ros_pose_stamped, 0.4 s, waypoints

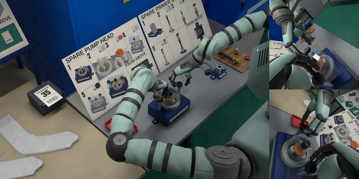R 475 -69 130, -1 -1 -100, 72 70 -1, 36, tips 14 15 104, 20 64 105, 4 63 105. L 478 53 130, 0 1 -100, -9 100 1, 34, tips 11 -16 104, 23 -61 105, 5 -63 105. Base. Camera -151 780 1160, 51 -48 -71, -70 -71 -3
right_pose: {position: {x: 0.4752, y: -0.0690, z: 0.1298}, orientation: {x: -0.388, y: -0.921, z: 0.007, w: 0.001}}
right_gripper: {position: 0.0356}
right_thumb: {thumb_x: 0.0137, thumb_y: 0.0152, thumb_z: 0.1039}
right_index: {index_x: 0.0198, index_y: 0.0640, index_z: 0.1050}
right_middle: {middle_x: 0.0040, middle_y: 0.0627, middle_z: 0.1051}
left_pose: {position: {x: 0.4779, y: 0.0526, z: 0.1305}, orientation: {x: -0.046, y: 0.999, z: 0.007, w: 0.001}}
left_gripper: {position: 0.0338}
left_thumb: {thumb_x: 0.0110, thumb_y: -0.0158, thumb_z: 0.1039}
left_index: {index_x: 0.0231, index_y: -0.0613, index_z: 0.1049}
left_middle: {middle_x: 0.0053, middle_y: -0.0631, middle_z: 0.1053}
base: {forward: 0.0000, left: 0.0000, turn_left: 0.000}

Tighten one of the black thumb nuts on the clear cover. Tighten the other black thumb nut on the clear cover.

right_pose: {position: {x: 0.4772, y: -0.0685, z: 0.1299}, orientation: {x: 0.034, y: -0.999, z: 0.000, w: 0.003}}
right_gripper: {position: 0.0330}
right_thumb: {thumb_x: 0.0123, thumb_y: 0.0163, thumb_z: 0.1049}
right_index: {index_x: 0.0198, index_y: 0.0620, index_z: 0.1050}
right_middle: {middle_x: 0.0051, middle_y: 0.0618, middle_z: 0.1050}
left_pose: {position: {x: 0.4779, y: 0.0532, z: 0.1315}, orientation: {x: -0.460, y: 0.888, z: 0.003, w: 0.003}}
left_gripper: {position: 0.0347}
left_thumb: {thumb_x: 0.0128, thumb_y: -0.0162, thumb_z: 0.1047}
left_index: {index_x: 0.0202, index_y: -0.0617, index_z: 0.1056}
left_middle: {middle_x: 0.0051, middle_y: -0.0629, middle_z: 0.1053}
base: {forward: 0.0001, left: 0.0004, turn_left: 0.000}
